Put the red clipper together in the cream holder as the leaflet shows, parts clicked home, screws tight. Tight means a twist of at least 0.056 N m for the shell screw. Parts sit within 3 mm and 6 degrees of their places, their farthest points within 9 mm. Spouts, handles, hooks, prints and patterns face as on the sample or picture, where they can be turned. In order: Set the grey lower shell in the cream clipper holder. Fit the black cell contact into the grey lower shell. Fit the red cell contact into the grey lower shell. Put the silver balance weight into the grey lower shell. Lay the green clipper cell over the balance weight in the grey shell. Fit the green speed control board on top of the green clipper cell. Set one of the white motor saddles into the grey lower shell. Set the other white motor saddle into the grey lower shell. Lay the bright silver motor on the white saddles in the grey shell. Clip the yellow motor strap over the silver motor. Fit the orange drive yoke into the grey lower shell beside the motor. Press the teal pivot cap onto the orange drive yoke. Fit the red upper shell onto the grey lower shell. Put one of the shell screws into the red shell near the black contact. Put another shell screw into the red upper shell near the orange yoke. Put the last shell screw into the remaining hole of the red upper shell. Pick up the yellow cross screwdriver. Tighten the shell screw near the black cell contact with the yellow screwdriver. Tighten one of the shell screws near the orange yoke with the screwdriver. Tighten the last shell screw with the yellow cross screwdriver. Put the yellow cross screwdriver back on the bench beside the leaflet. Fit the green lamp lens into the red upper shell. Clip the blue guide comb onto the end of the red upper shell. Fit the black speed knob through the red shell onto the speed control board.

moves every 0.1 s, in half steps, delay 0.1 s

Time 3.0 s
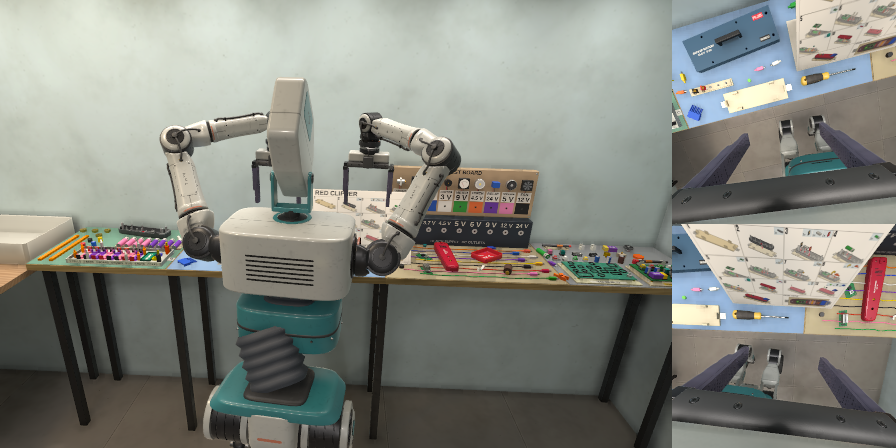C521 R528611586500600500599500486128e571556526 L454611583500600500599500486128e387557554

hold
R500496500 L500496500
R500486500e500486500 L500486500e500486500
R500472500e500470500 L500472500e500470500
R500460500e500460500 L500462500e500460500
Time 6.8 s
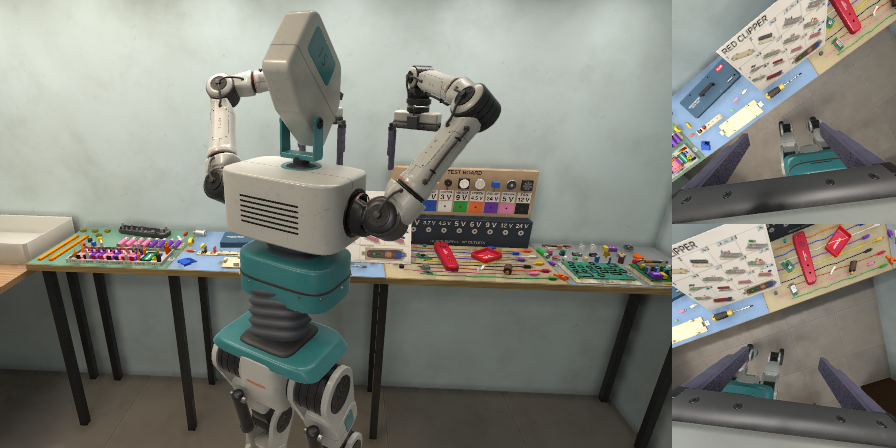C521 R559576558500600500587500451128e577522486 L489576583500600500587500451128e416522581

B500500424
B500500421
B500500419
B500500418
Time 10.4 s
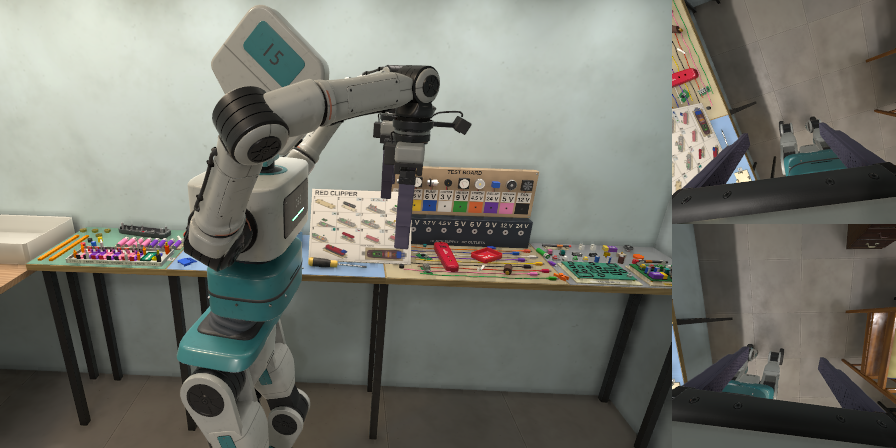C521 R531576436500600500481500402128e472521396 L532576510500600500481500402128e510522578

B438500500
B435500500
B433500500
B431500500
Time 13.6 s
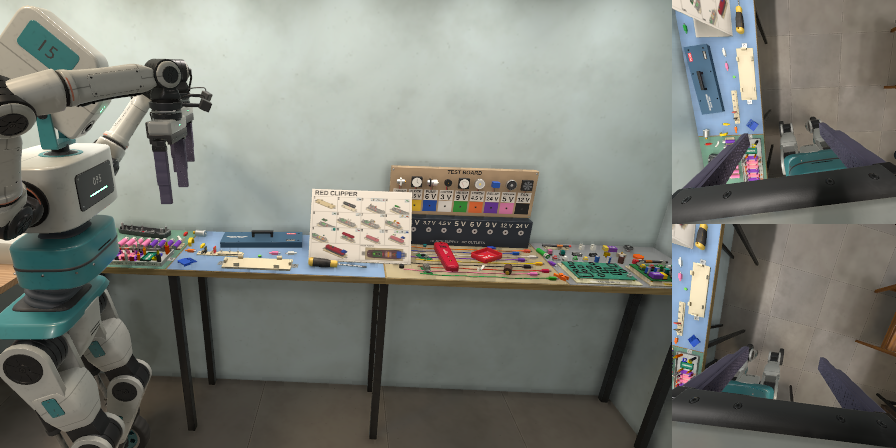C521 R408576492500600500510500401128e357521434 L387576563500600500510500401128e345523621

B500500549
L501500498 B500500535
R499500497 B500500519
hold
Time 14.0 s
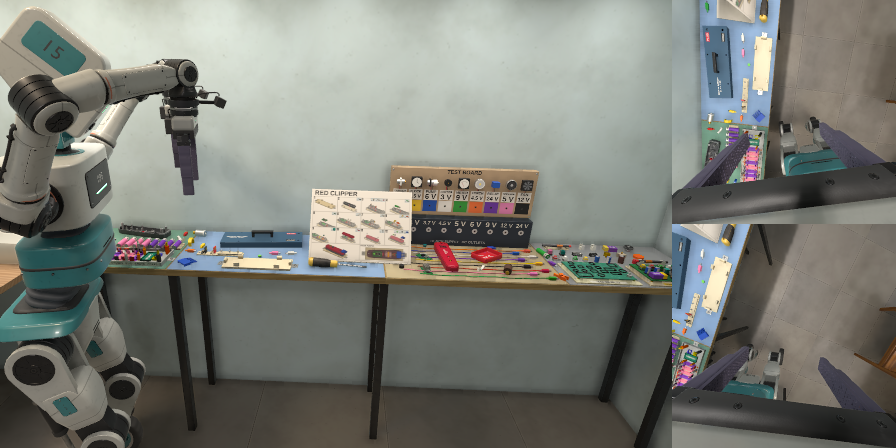C521 R411576507500600500524500403128e370521444 L381576574500600500523500403128e330523626

R501500496 L502500497
hold
R500500500 L500500500
hold
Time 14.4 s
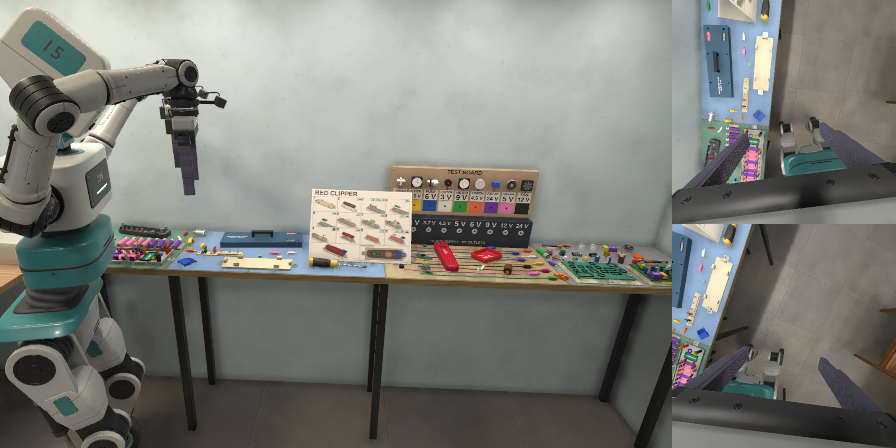C521 R411576506500600500524500403128e371522444 L381576574500600500524500403128e329523626

hold
hold
L497510512500502500460
L491522528500504500460
L481542550500506500460
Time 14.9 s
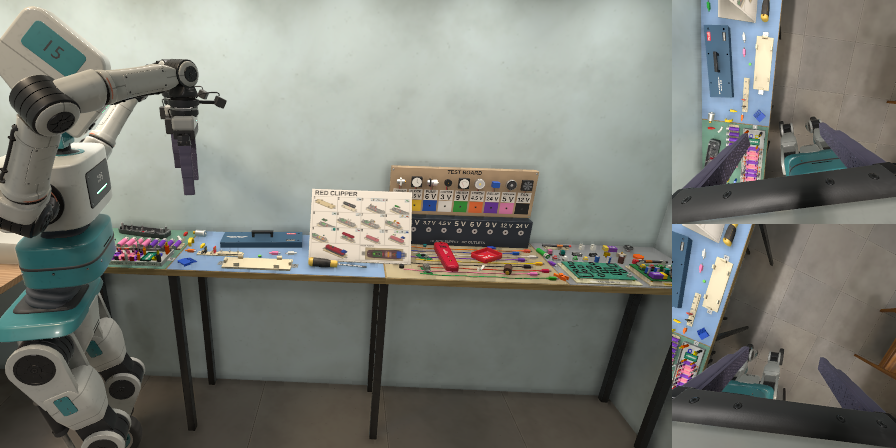C521 R411576506500600500524500403128e371522444 L381576575500600500523500403128e329523627

L474558572500506500460
L471568584500508500472e457550572
L469572590502510501500e452554569
L469572590502510501500e450562565
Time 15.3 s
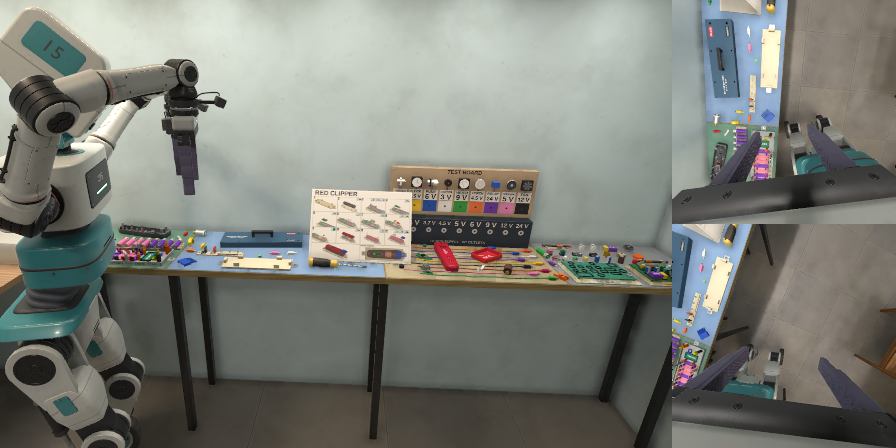C521 R411576506500600500524500403128e371522444 L377586587500600500519500402085e322532641

L467572589502510501500e447572561
L464572589503510499500e441578557
L460572589503510499500e436582549
L449570584502510501500
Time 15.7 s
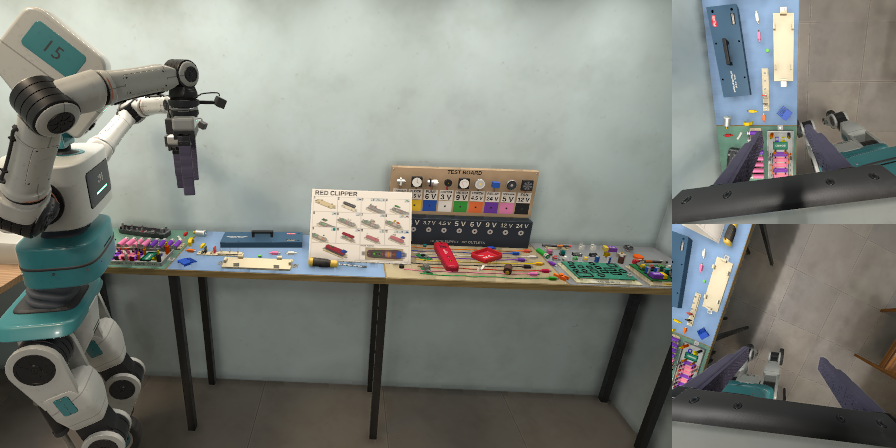C521 R411576506500600500524500403128e371522444 L368605609500600500510500401077e309548655

L441566578502510501500
L431562572503510499500
L421560568504510501500
L418558565503510502500
